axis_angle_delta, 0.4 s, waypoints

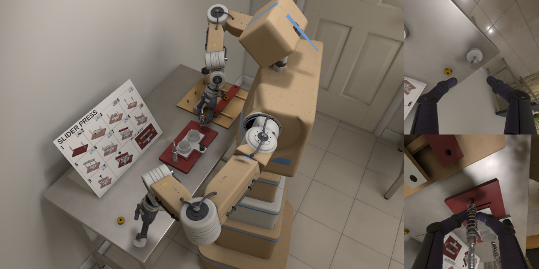R 307 -89 72, 20 23 -95, -76 65 0, 14, tips 0 -15 146, 0 16 146. L 367 488 97, 37 20 -91, -49 87 0, 56, tips 0 37 146, 0 -36 147. Base. Camera 3 922 1200, 19 -62 -76, -96 -29 0

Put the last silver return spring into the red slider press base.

right position: 0.0 0.0 -2.6; rotation: 0.63 -0.78 -0.03 0.3; gripper: 0.0; thumb: 0.0 0.8 -0.3; index: 0.0 -1.2 -0.4
left position: 0.0 0.0 0.0; gripper: 5.6; thumb: 0.0 0.1 0.0; index: 0.0 0.0 0.0
base: 0.0 0.0 0.0
